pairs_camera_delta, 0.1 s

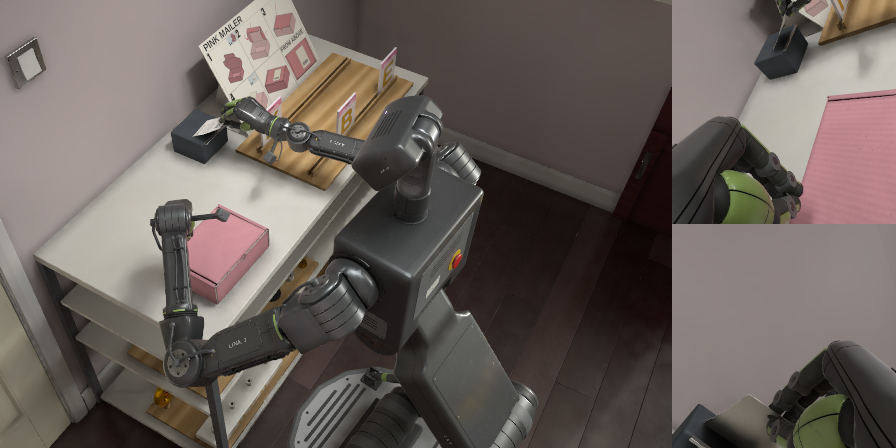R -302 -282 2004, -76 5 65, -49 -70 -52, 0, tips 15 40 123, 21 51 125, 4 51 125, -12 47 121, -28 49 110. L -349 23 1730, -5 59 81, 19 80 -57, 0, tips 14 -40 124, 22 -49 125, 4 -49 125, -13 -51 122, -27 -53 109. Base. Camera 2221, 4 -66 -75

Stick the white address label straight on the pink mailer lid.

R: position x=+5 y=+6 z=-38 rotation rx=+0.6 ry=-0.9 rz=+0.8 thumb thumb_x=+1 thumb_y=+8 thumb_z=-3 index index_x=-1 index_y=-6 index_z=-2 middle middle_x=+0 middle_y=-3 middle_z=-1 ring ring_x=+0 ring_y=+0 ring_z=+1 little little_x=+0 little_y=+0 little_z=+0 | L: position x=+1 y=+0 z=+0 rotation rx=+0.0 ry=+0.0 rz=+0.0 thumb thumb_x=+0 thumb_y=-4 thumb_z=-1 index index_x=-1 index_y=-1 index_z=+0 middle middle_x=+0 middle_y=+0 middle_z=+0 ring ring_x=+0 ring_y=+0 ring_z=+0 little little_x=+0 little_y=+0 little_z=+0 | base forward=+0 left=+0 turn_left=+0.0
